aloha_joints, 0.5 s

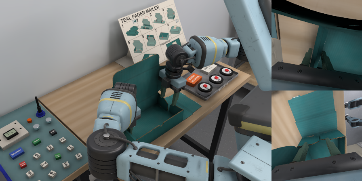R joints 105 25 -86 89 -95 86 -20, 529 -86 72, 3 8 -100, -99 11 -2, 58. L joints 109 31 -99 88 88 -81 53, 538 159 28, 0 1 -100, -9 -100 -1, 30. Torso joints 450. Base. Camera 0 658 824, 55 -56 -62, -71 -70 1
[1.902, 0.535, -1.720, 1.532, 1.535, -1.406, 0.917, 0.27, 1.840, 0.440, -1.503, 1.562, -1.658, 1.505, -0.341, 0.52, 0.450, 0.000, 0.000, 0.000]

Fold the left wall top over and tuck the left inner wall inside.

[1.891, 0.555, -1.720, 1.528, 1.527, -1.393, 0.892, 0.13, 1.830, 0.433, -1.511, 1.546, -1.657, 1.503, -0.350, 0.53, 0.449, 0.000, 0.000, 0.000]
